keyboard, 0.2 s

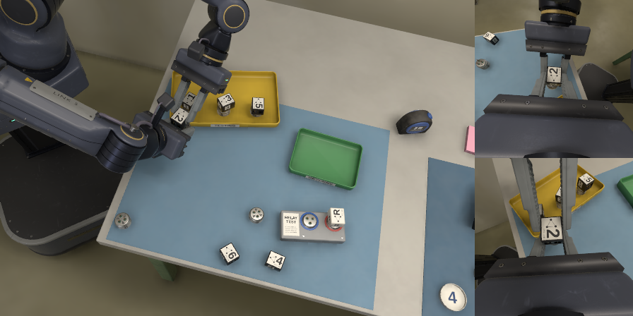R -80 787 449, 38 71 60, 84 1 -54, 32. L -73 736 459, -40 71 -59, -84 -1 55, 29. Camera 865, 5 90 43, 100 -6 0

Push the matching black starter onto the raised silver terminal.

R> x31 L> f6 x29
